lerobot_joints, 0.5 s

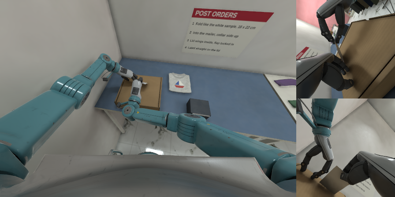R joints 44 -11 -85 58 -56 -87 107, 550 61 156, 84 -15 -52, 50 -16 85, 0, tips 14 41 123, 17 50 125, 4 51 125. L joints 65 8 -34 25 78 -67 -112, 633 134 96, 36 -10 -93, 14 99 -5, 26, tips 15 -26 124, 21 -67 126, 4 -67 125. Torso joints 376. Base. Camera 116 1 620, 56 1 -83, 1 -100 0
{"right_j1.pos": 44.2, "right_j2.pos": -10.7, "right_j3.pos": -85.2, "right_j4.pos": 58.0, "right_j5.pos": -56.5, "right_j6.pos": -86.8, "right_j7.pos": 107.3, "right_grip.pos": 0, "right_thumb_x.pos": 13.8, "right_thumb_y.pos": 40.8, "right_thumb_z.pos": 123.5, "right_index_x.pos": 17.0, "right_index_y.pos": 50.4, "right_index_z.pos": 124.6, "right_middle_x.pos": 4.1, "right_middle_y.pos": 51.1, "right_middle_z.pos": 124.7, "left_j1.pos": 64.5, "left_j2.pos": 8.1, "left_j3.pos": -33.9, "left_j4.pos": 24.6, "left_j5.pos": 78.1, "left_j6.pos": -67.2, "left_j7.pos": -112.3, "left_grip.pos": 27, "left_thumb_x.pos": 15.4, "left_thumb_y.pos": -26.2, "left_thumb_z.pos": 124.4, "left_index_x.pos": 21.2, "left_index_y.pos": -67.5, "left_index_z.pos": 125.5, "left_middle_x.pos": 3.9, "left_middle_y.pos": -67.2, "left_middle_z.pos": 125.1, "t1.pos": 376.2, "forward.pos": 0.0, "left.pos": 0.0, "turn_left.pos": 0.0}

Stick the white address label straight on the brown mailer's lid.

{"right_j1.pos": 45.1, "right_j2.pos": -6.1, "right_j3.pos": -86.4, "right_j4.pos": 65.5, "right_j5.pos": -55.8, "right_j6.pos": -84.0, "right_j7.pos": 103.3, "right_grip.pos": 0, "right_thumb_x.pos": 14.8, "right_thumb_y.pos": 58.7, "right_thumb_z.pos": 116.4, "right_index_x.pos": 20.0, "right_index_y.pos": 35.7, "right_index_z.pos": 117.7, "right_middle_x.pos": 4.6, "right_middle_y.pos": 46.8, "right_middle_z.pos": 122.6, "left_j1.pos": 64.8, "left_j2.pos": 8.6, "left_j3.pos": -34.1, "left_j4.pos": 25.8, "left_j5.pos": 77.8, "left_j6.pos": -68.9, "left_j7.pos": -110.1, "left_grip.pos": 27, "left_thumb_x.pos": 17.9, "left_thumb_y.pos": -26.4, "left_thumb_z.pos": 124.7, "left_index_x.pos": 21.6, "left_index_y.pos": -67.0, "left_index_z.pos": 125.5, "left_middle_x.pos": 3.9, "left_middle_y.pos": -67.5, "left_middle_z.pos": 125.3, "t1.pos": 376.1, "forward.pos": 0.0, "left.pos": -0.1, "turn_left.pos": 0.0}
